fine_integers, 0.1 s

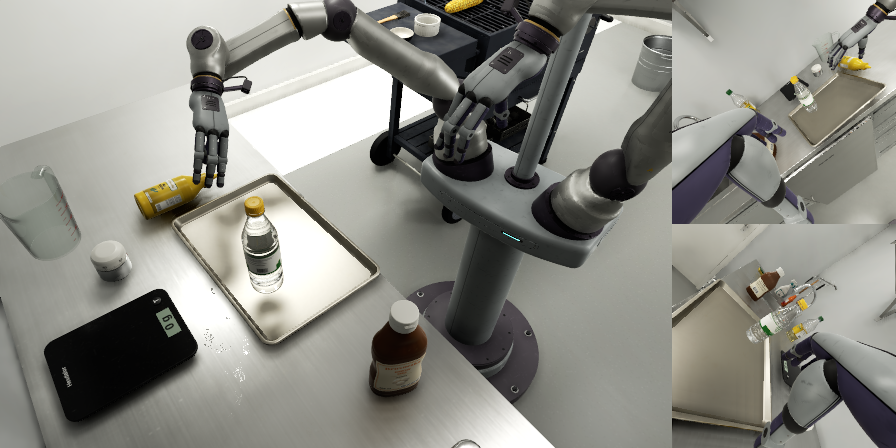R 646 -387 120, 43 10 -90, 40 87 29, 106, tips 16 -13 135, 28 114 137, 5 116 138, -18 116 134. L 390 42 288, 0 0 -100, -97 23 0, 106, tips 17 12 136, 28 -115 137, 5 -116 138, -18 -116 134. Camera 1025 349 768, -49 -49 -72, -70 72 -1
64574,-38731,11964,6506,26369,2824,10560,1629,-1283,13546,2835,11443,13742,550,11619,13823,-1759,11555,13415,39023,4212,28770,19479,-24644,2,10560,1651,1208,13575,2840,-11490,13726,550,-11557,13784,-1765,-11606,13377

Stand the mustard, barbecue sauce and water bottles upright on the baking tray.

64573,-40531,11402,5209,25915,1331,10560,1624,-1294,13574,2878,11396,13711,550,11651,13826,-1781,11551,13465,39017,4212,28772,19480,-24645,0,10560,1651,1207,13575,2840,-11490,13726,550,-11557,13784,-1765,-11606,13377
